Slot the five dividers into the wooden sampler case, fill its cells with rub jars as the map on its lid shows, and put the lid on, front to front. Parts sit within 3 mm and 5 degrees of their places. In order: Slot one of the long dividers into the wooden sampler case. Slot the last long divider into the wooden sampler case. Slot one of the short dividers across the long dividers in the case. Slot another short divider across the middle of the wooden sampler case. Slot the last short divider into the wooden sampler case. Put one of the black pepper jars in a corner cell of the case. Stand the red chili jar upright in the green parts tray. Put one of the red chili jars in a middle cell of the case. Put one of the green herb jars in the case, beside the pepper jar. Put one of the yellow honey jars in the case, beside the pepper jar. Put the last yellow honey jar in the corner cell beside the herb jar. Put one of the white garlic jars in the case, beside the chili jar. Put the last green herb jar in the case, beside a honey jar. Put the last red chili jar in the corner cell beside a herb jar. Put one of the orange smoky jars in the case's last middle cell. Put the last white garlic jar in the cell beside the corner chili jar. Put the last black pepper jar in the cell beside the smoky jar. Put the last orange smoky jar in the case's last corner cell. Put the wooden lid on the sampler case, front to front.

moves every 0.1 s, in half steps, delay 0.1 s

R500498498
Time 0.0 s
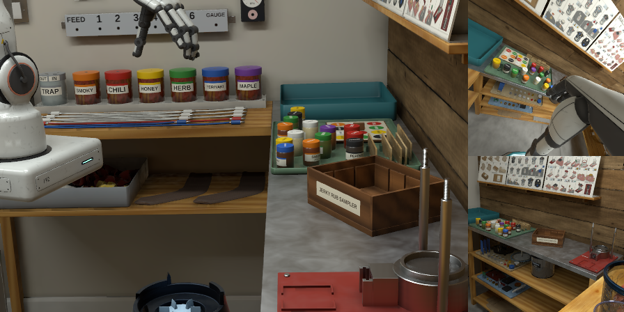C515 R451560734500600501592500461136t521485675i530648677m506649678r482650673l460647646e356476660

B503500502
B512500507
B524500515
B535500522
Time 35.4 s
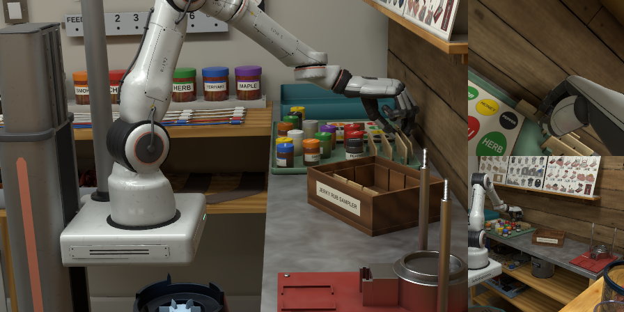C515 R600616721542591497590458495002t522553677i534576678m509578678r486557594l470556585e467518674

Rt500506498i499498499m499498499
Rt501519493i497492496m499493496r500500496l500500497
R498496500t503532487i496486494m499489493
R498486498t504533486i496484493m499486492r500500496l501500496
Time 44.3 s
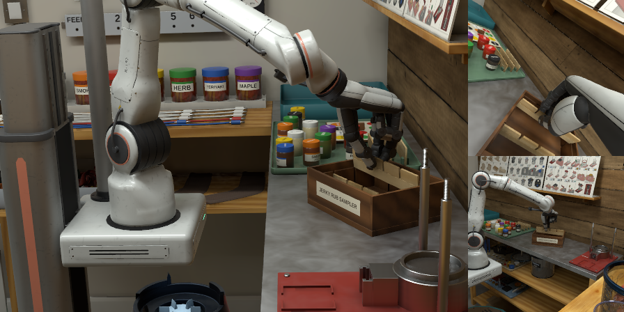C515 R564602611519598510587478544000t522556676i532575678m510575677r486561579l469559572e450513648

R498506500500500500500
R502506502
R502500502498502500500
R500498502
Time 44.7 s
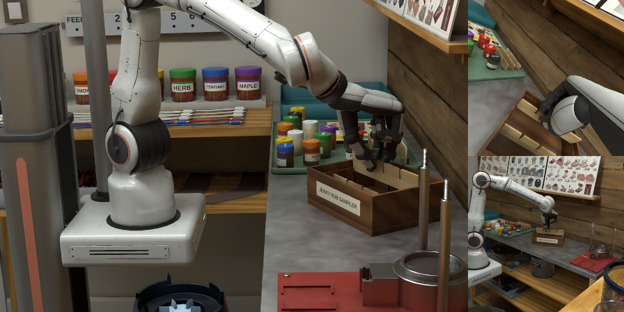C515 R564603611519598510587479544000t522556676i532575678m510575677r486561579l469559572e450513648

hold
hold
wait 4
R502500502500500502500
R504500502497500506500
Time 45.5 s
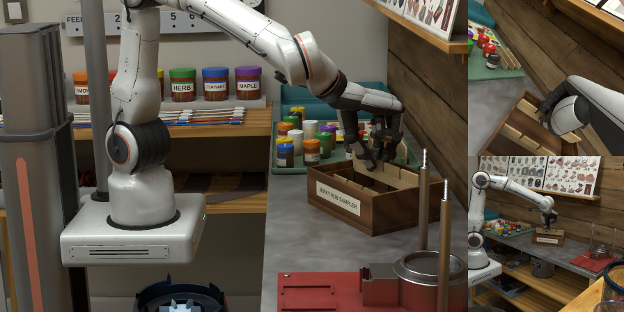C515 R564603612518598509588480543000t522556676i532575678m510575677r486561579l469559572e450513648

R504500502497498506500
R502500502498498504500
R502500502498500504500
R502500502499500506500
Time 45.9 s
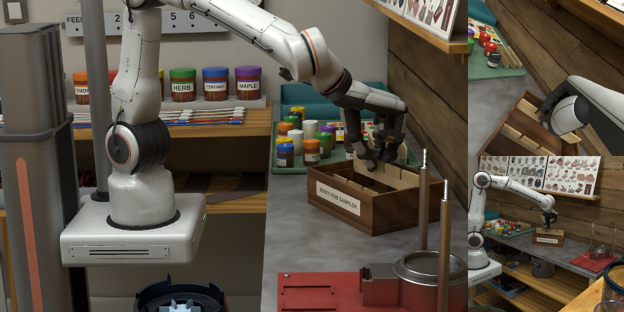C515 R565604612515599507588484544000t522556676i532575678m510575677r486561579l469559572e451514648

R502502502499500506500
R502504502498500504500
R502504502498498504500
R500506500
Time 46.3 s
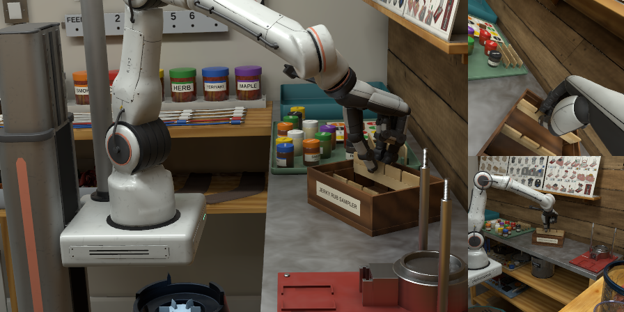C515 R565605612510599506589488545000t522556676i532575678m510575677r486561579l469559572e452514648

R500510500500500500500
hold
hold
hold
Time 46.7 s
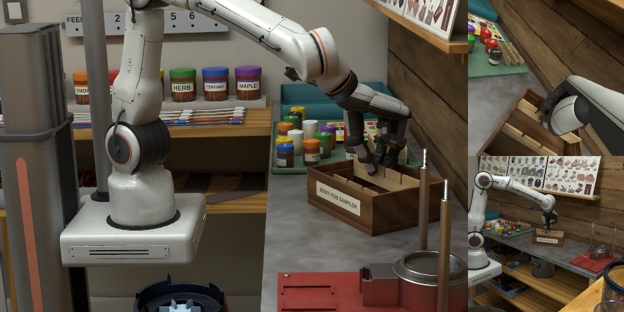C515 R565606612510599506589489545000t522556676i532575678m510575677r486561579l469559572e452514647

Rt502524491i498486494m498491496
Rt501516495i499489496m498494498r499501499
Rt500510497i499493497m499497499
Rt500507498i499495498m500499499
R503500494t500505498i499496498m500499499
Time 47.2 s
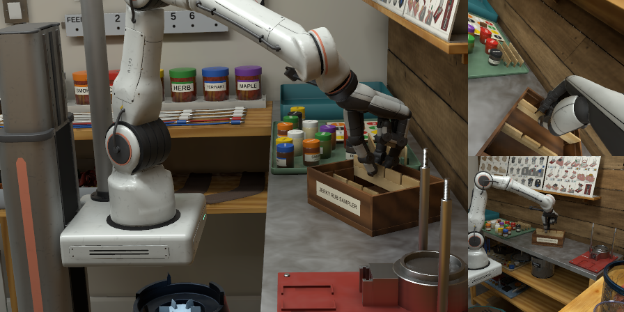C515 R565606612510599506589488545000t522555676i534576678m509576677r485562579l469559572e452514647

R506500485t500504499i499497499m500500499r500499500
R511502477t499503499i499498499r500499502l501499502
R511502473t499503499m500500501r500499503l501499503
R509500477t499502500m500500501r500499504l501498504
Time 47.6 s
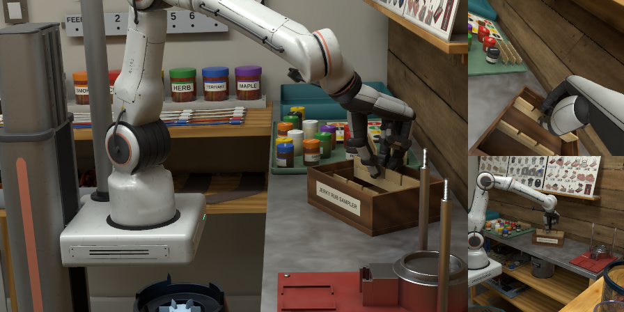C515 R567606608510599506589489545001t522554677i533576678m509577677r485560581l469559574e455515645

R506500487i500498500r500498504l501499504
R503498494498500498500r500498504l501499504
Rt499502499i500499500r500499504l501499503
R498498500l501499503
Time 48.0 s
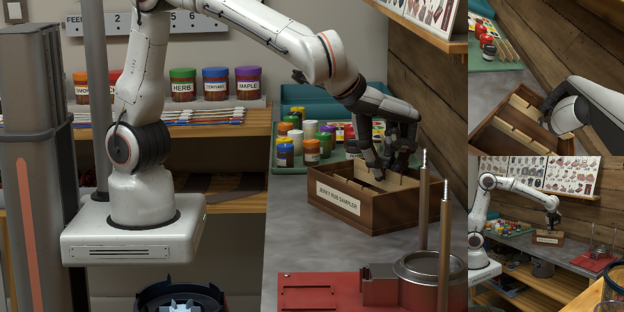C515 R568606606511599505589488545002t522553677i534576678m509577678r486558586l469557578e457515643

Rr500500503
hold
Rl500500501
Rt500501500
Rr500499501
Rl501500501
hold
Rt501505499i499497499m500499499r500500501
Rt502515495i498493497m500494497r500501499l501500499
